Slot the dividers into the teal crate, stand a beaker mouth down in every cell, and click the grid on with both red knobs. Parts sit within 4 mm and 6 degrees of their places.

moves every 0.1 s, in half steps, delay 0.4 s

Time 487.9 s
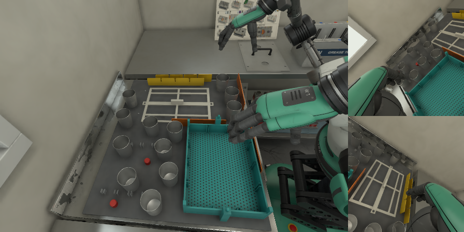C548 R555584402500600500405500530096t515488623i521606624m504606625r487607622l472604602e629589438 L542578302501600500595499470096t515512623i521394624m504394625r487393622l472396602e577592240

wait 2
Li501500500r500511501l500502501
Li502500500m501500500r500542494l502524507
Li502500500m502500500r502563467l506554496
Lr503550448l507561468
Ll505538455
Ll501511465
Ll500500486
Lr500500495l501500495
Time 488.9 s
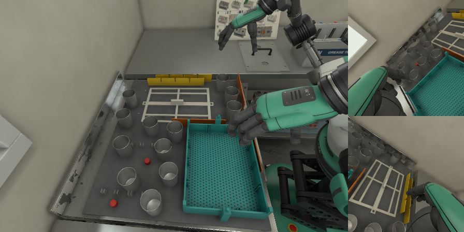C548 R555584402500600500405500530096t515488623i521606624m504606625r487607622l472604602e629589438 L542578302501600500595499470096t515512623i523395624m505394625r488438613l474424609e577592240

Ll501499497
Ri501500500r500489501l500498501 Ll500499497
Ri502500500m501500500r500458494l502476507 Ll500499499
Ri502500500m502500500r502437467l506446496
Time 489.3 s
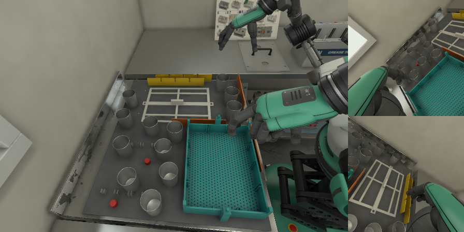C548 R555584402500600500405500530096t515488623i521606624m504606625r487607622l472604602e629589438 L542578302501600500595499470096t515512623i523394624m506394625r490460571l478462563e577592240

Rm502500500r503450448l507439468
Rl505462455
Rl501489465
Rl500500486
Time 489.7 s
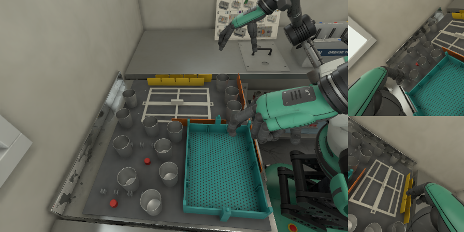C548 R555584402500600500405500530096t515488623i522605624m504606625r487589622l472597606e629589438 L542578302501600500595499470096t515512623i523394624m506394625r490460566l479461560e577592240

Rr500501495l501500495
Rl501501497 B502495506
Rl500501497 B508484520
R500500502r500500499l500501499 B515469539
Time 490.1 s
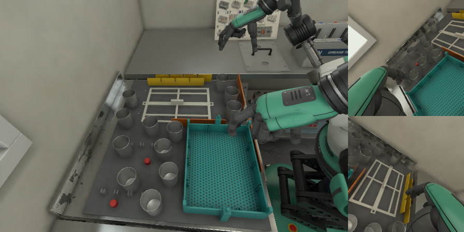C548 R555584402500600500405500530096t515488623i523606624m506606625r490540571l479538566e629589438 L542578302501600500595499470096t515512623i523394624m506394625r490460566l479461560e577592240

L499500508 B521457553
B523453558
B522457553
B516469539
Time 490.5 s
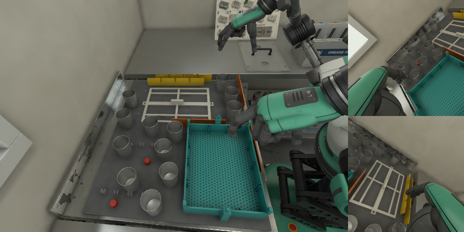C548 R554583401499600500404499528096t515488623i523606624m506606625r490541567l479539560e627589440 L543578301501600500596499472096t515512623i523394624m506394625r490460566l479461560e578592241

B507485520
hold
hold
hold
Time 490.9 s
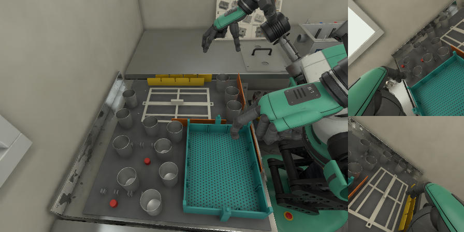C548 R541584403500600500401500515096t515488623i523606624m506606625r490540566l479539560e606589451 L544578303501600500599499485096t515512623i523394624m506394625r490460566l479461560e588593246

hold
hold
hold
hold
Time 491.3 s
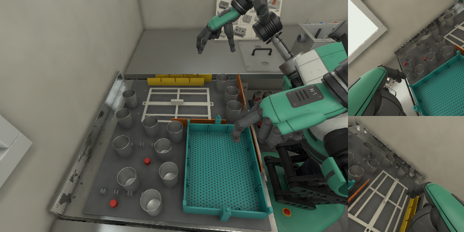C548 R536583401500600500400500510096t515488623i523606624m506606625r490540566l479539560e601589452 L544578301501600500600499490096t515512623i523394624m506394625r490460566l479461560e590592248

R502500498
R500502500 L500502500
Re502496504 Le505496493
R498502500e507490507 L498502500e509490489
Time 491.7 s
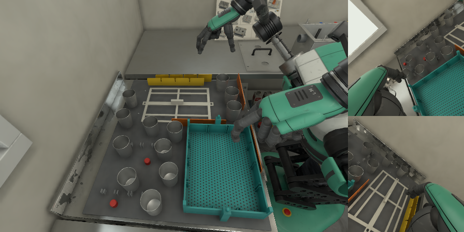C548 R536584402500600500400500510096t515488623i523606624m506606625r490540566l479539560e601589452 L544578302501600500600499490096t515512623i523394624m506394625r490460566l479461560e590593248

Re511482509 Le515484486
Re513480511 L502502500e514484484
Re515476512 Le518480482
Re518472514 Le520476480
